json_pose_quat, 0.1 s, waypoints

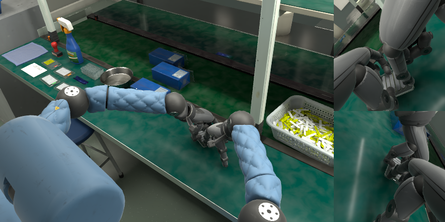R 701 80 21, -1 -2 -100, 45 89 -2, 66, tips 17 -13 122, 28 96 126, 6 44 75, -13 40 66. L 746 163 6, 1 2 -100, -97 23 -1, 14, tips 17 -25 107, 26 -68 109, 6 -44 75, -13 -40 67. Camera 95 -333 807, 54 55 -64, 67 -74 -9
{"right": {"position": [0.701, 0.080, 0.021], "rotation": [0.004, -0.232, -0.973, 0.009], "gripper": 0.066, "thumb": [0.017, -0.013, 0.122], "index": [0.028, 0.096, 0.126], "middle": [0.006, 0.044, 0.075], "ring": [-0.013, 0.040, 0.066]}, "left": {"position": [0.746, 0.163, 0.006], "rotation": [0.011, -0.620, 0.784, 0.003], "gripper": 0.014, "thumb": [0.017, -0.025, 0.107], "index": [0.026, -0.068, 0.109], "middle": [0.006, -0.044, 0.075], "ring": [-0.013, -0.040, 0.067]}}

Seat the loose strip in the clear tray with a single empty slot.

{"right": {"position": [0.701, 0.078, 0.019], "rotation": [0.005, -0.233, -0.972, 0.016], "gripper": 0.064, "thumb": [0.017, -0.012, 0.122], "index": [0.028, 0.091, 0.127]}, "left": {"position": [0.746, 0.163, 0.001], "rotation": [0.009, -0.622, 0.783, 0.007], "thumb": [0.017, -0.024, 0.108], "index": [0.026, -0.067, 0.109], "middle": [0.006, -0.044, 0.074], "ring": [-0.013, -0.040, 0.066]}}
